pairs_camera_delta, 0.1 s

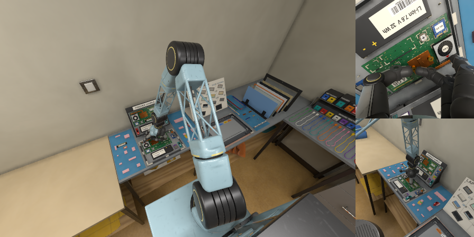R -168 172 1093, -17 67 72, -98 -17 -8, 5, tips 0 -17 158, 30 95 176, 0 11 161, -30 95 176. Base. Camera 935, 0 -69 -72

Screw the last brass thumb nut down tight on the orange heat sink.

position x=+1 y=+0 z=+0 rotation rx=+0.0 ry=-0.7 rz=-1.4 grip=-5 thumb thumb_x=+0 thumb_y=+4 thumb_z=-2 middle middle_x=+0 middle_y=-7 middle_z=-5 ring ring_x=+0 ring_y=+0 ring_z=+0 | base forward=+0 left=+0 turn_left=+0.0
